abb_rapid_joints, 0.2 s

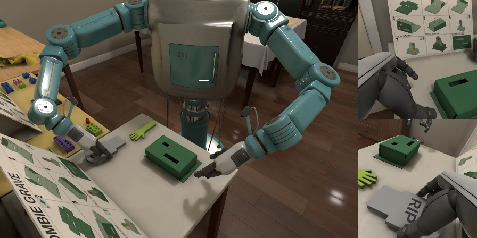R joints 89 48 -106 65 -38 59 121, 522 -262 780, -37 20 -91, 49 87 -1, 47, tips 16 4 126, 16 89 128, 6 44 70. L joints 68 40 -64 80 103 -47 6, 575 104 846, -31 -59 -74, -89 46 0, 44, tips 15 -6 124, 15 -87 125, 6 -44 74. Torso joints 229. Base. Camera 981 115 1337, -76 -16 -62, -20 98 -1
T_ROB_R: MoveAbsJ [89.2,48.4,-105.8,65.5,-38.0,59.4,121.2], vmax, fine, tool0;
T_ROB_R: g_MoveTo 47.1;
T_ROB_R: Set_thumb [15.6,4.3,126.1];
T_ROB_R: Set_index [15.5,89.4,127.8];
T_ROB_R: Set_middle [6.2,43.6,69.7];
T_ROB_L: MoveAbsJ [67.9,40.0,-64.0,80.1,103.4,-47.3,5.7], vmax, fine, tool0;
T_ROB_L: g_MoveTo 44.3;
T_ROB_L: Set_thumb [15.0,-6.1,124.1];
T_ROB_L: Set_index [14.9,-87.1,125.0];
T_ROB_L: Set_middle [6.1,-43.7,74.4];
Set_torso [228.7];
Set_base [0.0,0.0,0.0];

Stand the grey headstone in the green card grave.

T_ROB_R: MoveAbsJ [94.3,53.8,-106.5,77.6,-42.6,52.2,125.7], vmax, fine, tool0;
T_ROB_R: g_MoveTo 32.1;
T_ROB_R: Set_thumb [16.4,29.8,125.0];
T_ROB_R: Set_index [16.7,65.2,127.6];
T_ROB_R: Set_middle [6.2,43.6,66.7];
T_ROB_L: g_MoveTo 44.5;
T_ROB_L: Set_thumb [14.6,-5.7,124.1];
T_ROB_L: Set_middle [6.1,-43.7,74.5];
Set_base [0.0,0.1,0.0];
